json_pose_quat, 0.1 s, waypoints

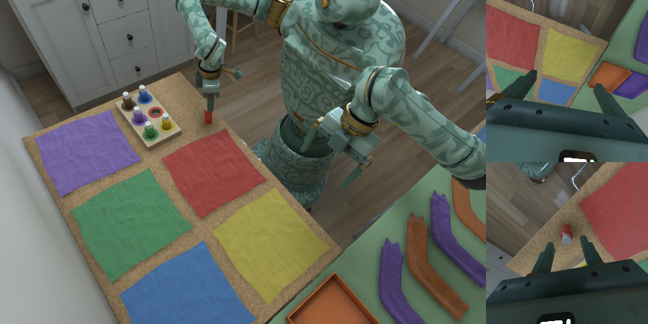R 470 -164 886, 0 0 -100, 51 86 1, 50. L 472 279 1084, 21 2 -98, -8 100 0, 110. Base. Camera 884 391 1636, -40 -35 -85, -77 63 11
{"right": {"position": [0.470, -0.164, 0.886], "rotation": [0.000, 0.263, 0.965, 0.003], "gripper": 0.050}, "left": {"position": [0.472, 0.279, 1.084], "rotation": [0.107, -0.038, 0.993, 0.004], "gripper": 0.110}, "base": [0.000, 0.000, 0.000]}

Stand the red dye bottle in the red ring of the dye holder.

{"right": {"position": [0.471, -0.166, 0.834], "rotation": [0.001, 0.265, 0.964, 0.004]}, "left": {"position": [0.472, 0.279, 1.083]}, "base": [-0.001, 0.001, -0.001]}
